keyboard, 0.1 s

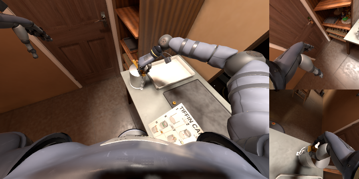R 60 473 409, 0 100 -1, -98 0 -20, 14, tips 15 26 125, 15 65 125, 7 45 69, -10 42 62, -22 40 56. L -403 242 360, 0 100 0, 1 0 -100, 96, tips 15 12 123, 21 -106 124, 4 -106 125, -13 -107 122, -28 -104 102. Base. Camera 1485, 0 86 51, 100 0 0

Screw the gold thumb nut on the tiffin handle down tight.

R> z3 thumb -5 1 0 index 5 -1 0
